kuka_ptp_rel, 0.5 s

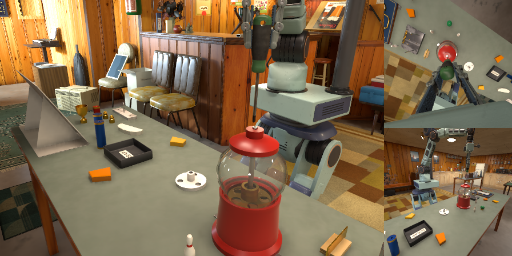R joints -26 20 9 74 -3 86 -14, 458 272 454, 0 0 -100, 76 -65 0, 30. Torso joints 380. Base. Camera 864 665 486, -51 -78 -36, -84 55 0

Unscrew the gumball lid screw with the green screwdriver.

PTP_REL {A1 -6.12, A2 -0.32, A3 -8.65, A4 0.14, A5 2.87, A6 0.21, A7 58.28}
GRIP(0.0)
